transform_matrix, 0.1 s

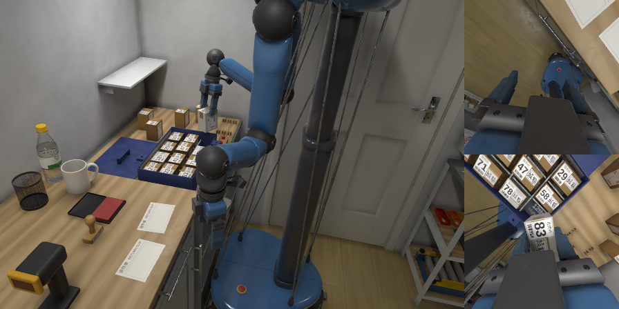R 354 -156 1036, 7 18 -98, 82 -57 -4, 52. L 160 510 1000, 0 0 -100, 56 -83 0, 94. Base. Camera 11 1117 1639, 14 -83 -53, -98 -21 6
right matrix: 0.563 0.823 0.074 0.354 0.804 -0.566 0.183 -0.156 0.193 -0.043 -0.980 1.036; gripper: 0.052
left matrix: 0.826 0.564 -0.002 0.160 0.564 -0.826 -0.001 0.510 -0.003 0.000 -1.000 1.000; gripper: 0.094
base: 0.000 0.000 0.000

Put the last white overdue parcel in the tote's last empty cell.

right matrix: 0.272 0.961 0.040 0.358 0.935 -0.274 0.223 -0.127 0.226 -0.023 -0.974 1.032; gripper: 0.049
